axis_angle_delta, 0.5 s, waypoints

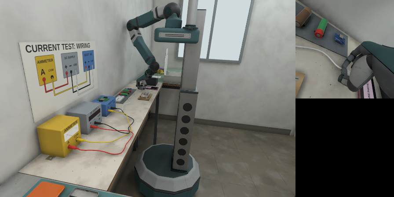R 272 -85 5, -2 -2 -100, 92 -40 -1, 0, tips 16 36 106, 19 51 108, 6 45 64. Base. Camera -5 1261 412, 15 -93 -33, -98 -17 4

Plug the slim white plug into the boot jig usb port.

position: -0.2 0.0 0.1; rotation: 0.16 -0.58 0.80 0.5; thumb: 0.1 0.4 -0.2; index: 0.1 -0.4 -0.3; middle: 0.0 0.0 0.0
base: -0.8 0.0 0.2
